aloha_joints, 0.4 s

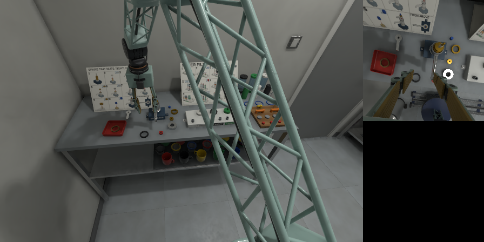R joints -23 40 95 -1 44 24, 787 325 159, 2 0 -100, 0 -100 0, 72. Torso joints 143. Camera 62 201 737, 72 -8 -69, -10 -99 0
[-0.409, 0.703, 1.652, -0.009, 0.771, 0.415, 0.41, 0.143]

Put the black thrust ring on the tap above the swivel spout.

[-0.474, 0.738, 1.759, -0.002, 0.641, 0.474, 0.41, 0.143]
